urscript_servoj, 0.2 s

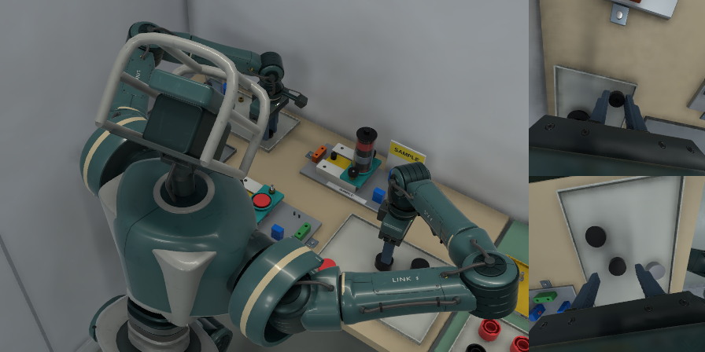R joints 107 48 -112 114 -83 77 -43, 414 -200 80, -1 0 -100, -96 -26 1, 63. L joints 104 46 -120 89 -80 71 139, 510 277 41, 1 1 -100, -98 -17 -1, 27. Torso joints 374. Base. Camera -390 -606 1192, 49 49 -72, 71 -70 1
servoj([1.8648, 0.8451, -1.9631, 1.9824, -1.4484, 1.3481, -0.7520]) # right
rq_move(109) # right
servoj([1.8114, 0.7963, -2.0864, 1.5515, -1.3985, 1.2396, 2.4308]) # left
rq_move(193) # left
set_torso([0.374])
set_base([0.000, 0.000, 0.0000])

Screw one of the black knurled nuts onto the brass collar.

servoj([1.8658, 0.8459, -1.9626, 1.9828, -1.4474, 1.3490, -0.7526]) # right
servoj([1.8935, 0.8029, -2.0901, 1.6856, -1.3846, 1.2731, 2.4744]) # left
rq_move(211) # left
set_base([0.000, 0.000, -0.0002])
